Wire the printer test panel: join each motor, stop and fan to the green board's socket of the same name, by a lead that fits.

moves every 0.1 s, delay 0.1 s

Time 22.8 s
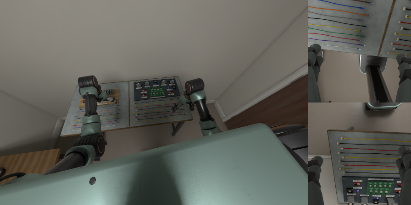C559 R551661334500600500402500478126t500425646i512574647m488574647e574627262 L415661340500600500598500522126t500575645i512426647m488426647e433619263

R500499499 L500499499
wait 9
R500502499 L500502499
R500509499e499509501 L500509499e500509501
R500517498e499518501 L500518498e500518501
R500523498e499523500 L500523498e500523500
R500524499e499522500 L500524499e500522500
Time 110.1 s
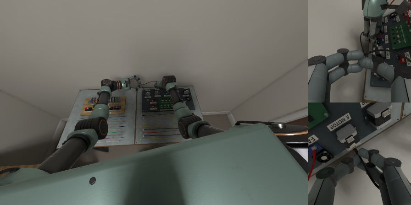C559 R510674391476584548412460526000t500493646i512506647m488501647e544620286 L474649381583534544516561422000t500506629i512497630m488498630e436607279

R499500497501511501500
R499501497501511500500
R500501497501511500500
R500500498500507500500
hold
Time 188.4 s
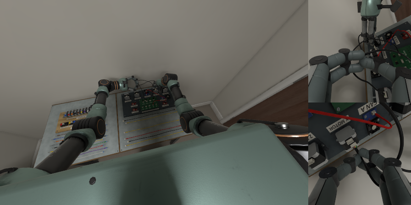C559 R505674394463582543410457503000t500495647i512506648m488503647e546617291 L470649381583534544517561422000t500508629i512499630m488500630e434607279

R500503499502506499500
R500503499501504499500
R501503499
R501503499
R501503498m500495498
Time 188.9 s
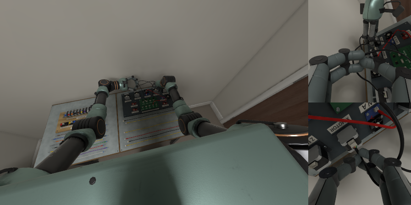C559 R505676394468582548410459510000t500495647i512506648m488503647e544618289 L470649381583534544517561422000t500508629i512499630m488500630e434607280

hold
Ri500493497
Rt500508497
Rt500508496m500494497
Rt500509496i500492497
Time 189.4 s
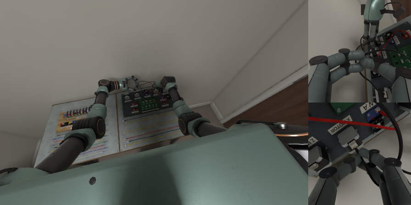C559 R506677394468582548410458510000t500495647i512507648m488503647e544618289 L470649381583534544517561422000t500508629i512499630m488500630e434607280

R501502499
R501503499
R502504499
R502505499t500509495i500491496m500493497
R502506499t500510495i500490496m500492497
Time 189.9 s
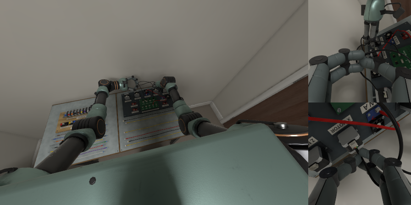C559 R506677395468582548410458510000t500496646i512507648m488503647e544618290 L470649381583534544517561422000t500508629i512499630m488500630e434606280

R501507498t500511495
Rt500511495i500489496m500491496
Rt500512494i500488495m500490495
hold
Rt500514493i500486494m500489495
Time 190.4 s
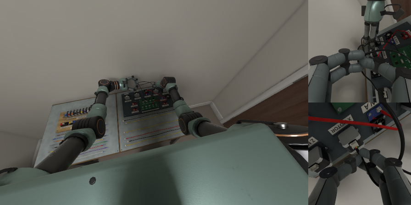C559 R506678395467581548410458510000t500497646i512507648m488502647e545618290 L470649381583534544517561422000t500508629i512499630m488500630e434606280

R501506498
R502507497t500515492i500485494m500488494
R502508497t500514493i500486494m500489495
R502510497t500513493
R502511497t500512494i500487495m500490495
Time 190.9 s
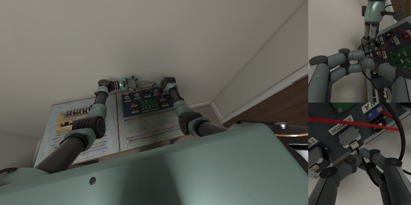C559 R506678395467581548410458510000t500497646i512507648m488502647e545618291 L470649381583534544517561422000t500508629i512499630m488500630e434606280

hold
hold
R501503498t500511495i500487495m500491496
R501499498i500488495
R500497499t500510495
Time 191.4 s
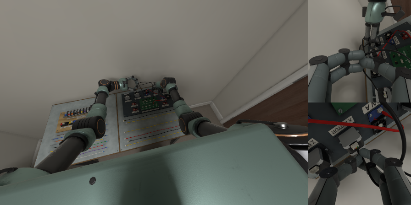C559 R506679395467581548410458510000t500498646i512508648m488502647e545618291 L470649382583534544517561422000t500508629i512499630m488500630e434606281

R499495499
Ri500488496
R500496499t500508496i500490496m500493497
Rt500507497i500492497m500494498
hold
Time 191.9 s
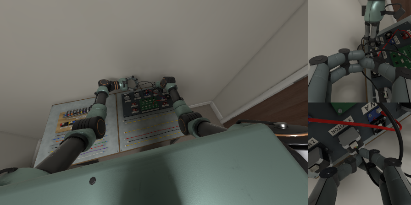C559 R506678394468582547410459510000t500497646i512507648m488502647e544618289 L470649381583534544517560422000t500508629i512499630m488500630e434607279

hold
Rm500494497
R501496499
hold
R501496499
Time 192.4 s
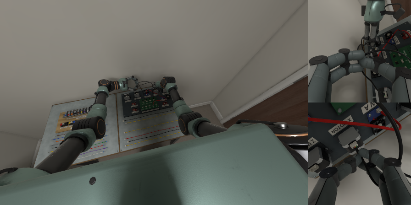C559 R506678394468582547410459510000t500496646i512506648m488502647e544618289 L470649381583534544517560422000t500508629i512499630m488500630e434607279

hold
Rt500506497i500494497m500495498
hold
Rt500505497i500495497m500497498
Rt500497499i500502499m500504499
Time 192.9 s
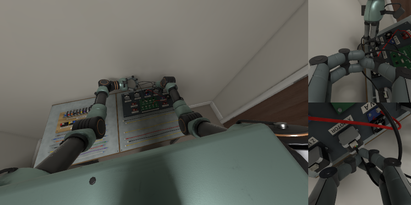C559 R506678394468582547410459510000t500496646i512506648m488502647e544618289 L470649381583534544517560422000t500508629i512499630m488500630e434607279

Rt500489499i500509499m500512499
Rt500487499i500511499m500515499
Rt500487499i500511499m500515500
Rt500493500i500507500m500512500
Rt500498500i500503500
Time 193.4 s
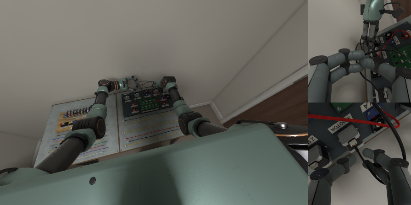C559 R506677395468582548410458510014t500484645i512515646m488514646e544618290 L470649381583534544517561422000t500508629i512499630m488500630e434607279

Rm500505500
hold
Rm500500501
hold
Rm500498500
R499498495500497500500m500496500
R497495489500492500500
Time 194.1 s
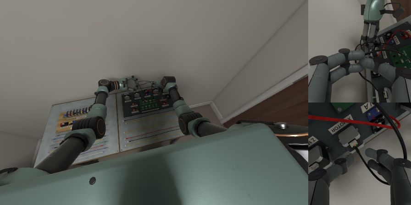C559 R506677394468582548410459510021t500482645i512518646m488521647e544618290 L470649381583534544517561422000t500508629i512499630m488500630e434607280

R496493484500488500500m500497500
R496492482500487500500
R496490483500487500500
R496488485500486500500
R496484489500487500500
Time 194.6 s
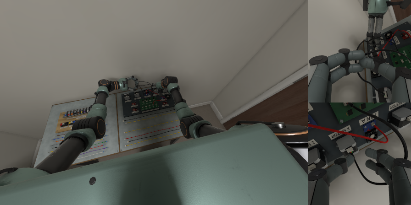C559 R504674387460582541409459493019t500482645i512518646m488518647e546620286 L470649381583534544517561422000t500508629i512499630m488500630e434607280

R497481492500487500500
R499479494500487500500 L501498499498499499500
R502479495500487501500 L503497499495498498500
R505482497499488501500 L506495500491497497500
R508486499499489501500 L508494500487496495500
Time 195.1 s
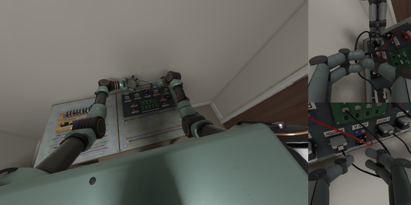C559 R503666383451582530413459472019t500482645i512518646m488517647e549620287 L470649381583534544518558420000t500508629i512499630m488500630e434607279

R510489500499490501500 L509493501485494494500
R510490500499491501500 L508494501485494495500
R510490500500491502500 L508494501484494494500
R510490500500491502500 L508492501484494494500
R511490500500492502500 L508493501485493494500
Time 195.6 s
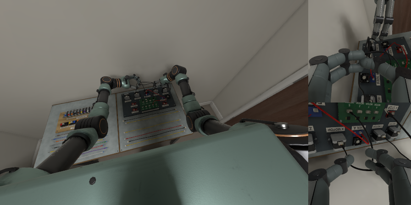C559 R507660383445581520421456457019t500482645i512518646m488517647e554617293 L474646383582537542531533411000t500508629i512499630m488500630e437606280

R511489501500492502500 L508493501485493495500
R511488501500492502500 L508493501484493494500
R511487500501492503500 L508492502485493494500
R512486500501492503500 L507493502485493494500
R511486500501492503500 L507493501485492495500
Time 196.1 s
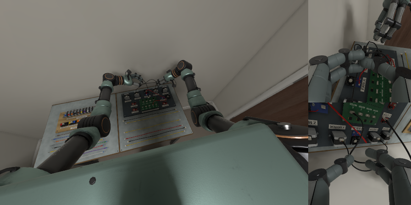C559 R513654384439579512429454446019t500482645i512518646m488517647e560614298 L478643384581541542544504410000t500508629i512499630m488500630e440605281

R511485500501492503500 L507492501485492495500
R511484500501492503500 L507492501485492495500
R512484500501492504500 L506492501485492494500
R512484499502492504500 L506492501485492494500
R513483499502492504500 L506492502486492494500
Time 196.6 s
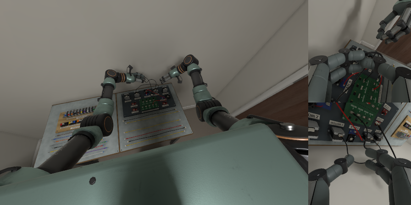C559 R519647384434575504441451436019t500482645i512518646m488517647e565609303 L482640386580544541555476420000t500508629i512499630m488500630e443604282

R512482499502492504500 L506491502486491495500
R509485499502494503500 L505493501489493496500
R505491499 L502496499494496498500
L499498498498499499500
L499499498
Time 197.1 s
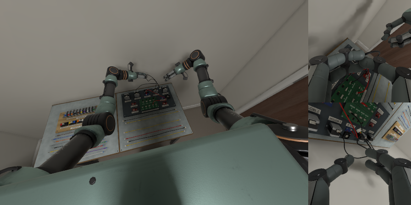C559 R524640385430571499451450428019t500482645i512518646m488517647e569606306 L484638387578547542561456434000t500508629i512499630m488500630e444603283

hold
hold
hold
R499499498
R498500498
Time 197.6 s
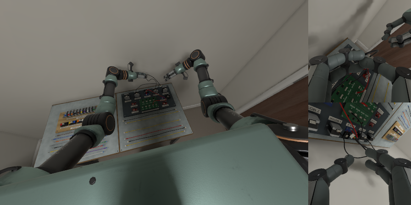C559 R524640385430571499451450428019t500482645i512518646m488517647e570606306 L485638387578547541561456435000t500508629i512499630m488500630e445603283

R498501497
R499500498
hold
hold
hold
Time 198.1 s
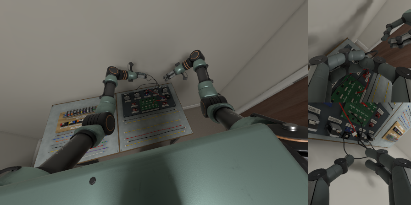C559 R524641385430571499451450428019t500482645i512518646m488517647e569606306 L485638387578547541561456435000t500508629i512499630m488500630e445603283

hold
hold
hold
hold
hold
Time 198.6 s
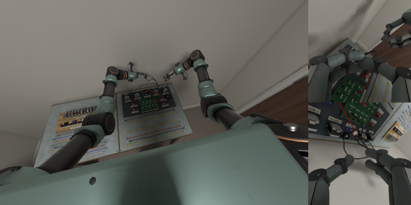C559 R524641385430571499451450428019t500482645i512518646m488517647e569606306 L485638387578547541561456435000t500508629i512499630m488500630e445603283

hold
R499492498 L499492498
R499485498 L499485498
R500481498 L500481498
R500483498 L500483497
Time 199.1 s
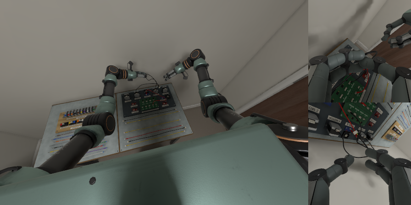C559 R524638384430571499451450428019t500482645i512518646m488517647e570606306 L484635387578547542561456435000t500508629i512499630m488500630e445603283

R499488498 L500488498
hold
hold
hold
hold
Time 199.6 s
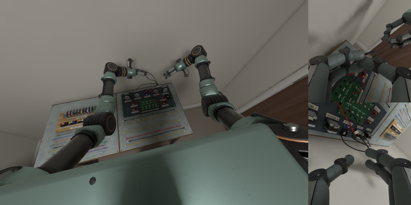C559 R524634384430571499451450428019t500482645i512518646m488517647e570605306 L485631387578547541561456435000t500508629i512499630m488500630e445603283

hold
L499498498
hold
L498499498
hold
L499499498
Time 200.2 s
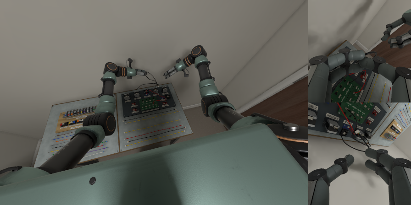C559 R523634384430571499451450428019t500482645i512518646m488517647e570605306 L484631387578547541561456435000t500508629i512499630m488500630e445603283

hold
R495504497499500497500t500497500i500502500m500503500
R488513494497500490500
R481520491495501485500
R479520490495502483500t500499500
R480517489496502483500
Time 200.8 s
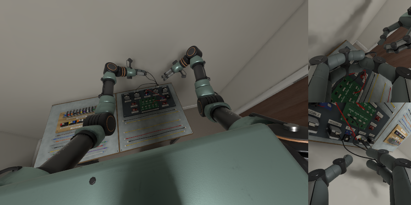C559 R520639383438578496445453431023t500479645i512519646m488520647e564606306 L484631387578547541561456435000t500508629i512499630m488500630e445604283

R483513489497502483500
R484511490497503483500
R485508490498504483500
R485505492499504483500
R485503495499504485500
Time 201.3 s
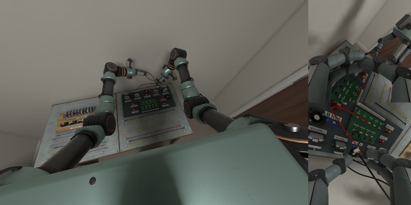C559 R512647378464593493430468436024t500479645i512520646m488520647e548607305 L484631387578547541561456435000t500508629i512499630m488500630e445604283

R486503500499503488500
R489504505500502493500
R491505509
R493505511
R495504509
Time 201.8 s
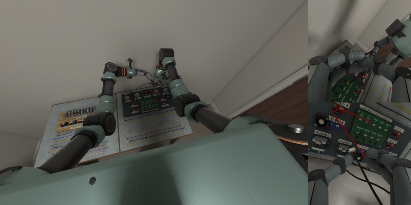C559 R506650379480598493422480440024t500479645i512520646m488520647e538603307 L484631387578547541561456435000t500508629i512499630m488500630e446604283

hold
hold
hold
hold
hold
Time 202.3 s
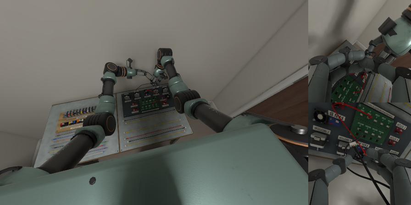C559 R504651382480598494423480440024t500479645i512520646m488520647e537600309 L484631387578547541561456435000t500508629i512499630m488500630e445604283

hold
R501499499
hold
L500498498
R500499498
hold
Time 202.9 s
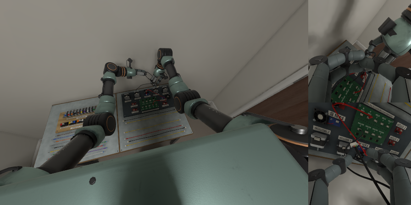C559 R504651382480598494423480440024t500479645i512520646m488520647e538600309 L484631387578547541561456435000t500508629i512499630m488500630e445604283

hold
R501498497
R502498496t500504500i500496500m500496500
Rt500505500m500495500
Rt500505500i500496500m500495500
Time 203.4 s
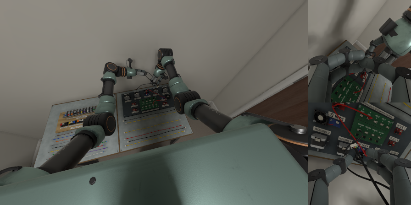C559 R505651381480598494423480440021t500480645i512518646m488519647e538601308 L484631387578547541561456435000t500508629i512499630m488500630e445604283

Rt500505500i500496500m500495500
Rt500505500i500496500m500495500
Rt500505500i500496500m500495500
Rt500505500i500496500m500495500
Rt500505500i500496500m500495500
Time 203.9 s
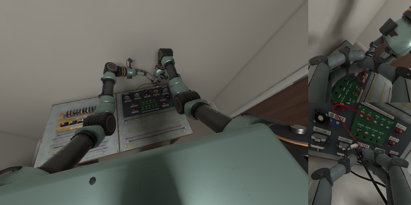C559 R505651381480598494423480440007t500488645i512513646m488512647e538601308 L484631387578547541561456435000t500508629i512499630m488500630e445604283

Rt500505500i500496500m500495500
Rt500505500i500495500m500495500
Rt500504500i500495500m500495500
Rt500505500i500495500m500494500
Rt500505500i500494500m500494500
